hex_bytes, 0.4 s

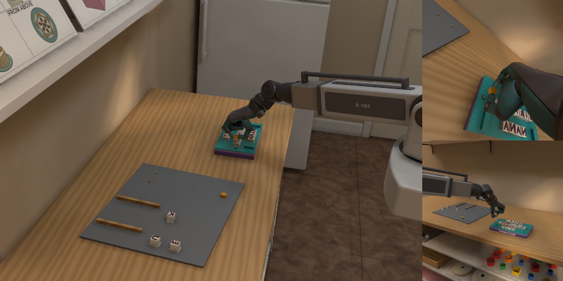R 132 883 1738, -2 100 1, -93 -2 36, 0, tips 17 33 104, 18 61 104, 7 33 73, -8 29 66, -17 31 59. Base. Camera 1753, 2 46 89, 100 -5 0

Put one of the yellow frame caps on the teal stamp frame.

7F2801878800800800FFF800800800800800800800800800800800800800800800800800800
